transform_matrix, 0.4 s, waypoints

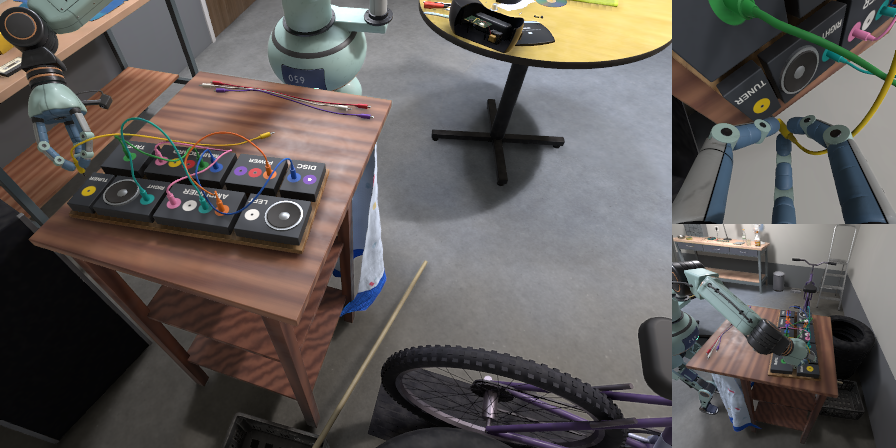R 723 -219 972, 57 42 -71, 56 44 71, 10, tips 0 -14 145, 11 6 146, -10 6 146. Base. Camera 1146 456 1478, -60 -21 -77, -27 96 -5
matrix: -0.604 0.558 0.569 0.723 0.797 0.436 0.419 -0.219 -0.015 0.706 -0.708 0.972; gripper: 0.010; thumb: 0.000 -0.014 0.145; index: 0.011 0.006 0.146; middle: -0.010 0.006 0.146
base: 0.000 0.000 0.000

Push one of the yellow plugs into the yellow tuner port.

matrix: -0.590 0.556 0.585 0.736 0.807 0.419 0.416 -0.219 -0.014 0.718 -0.696 0.954; gripper: 0.000; thumb: 0.001 -0.014 0.145; index: 0.000 0.005 0.141; middle: 0.000 0.004 0.141
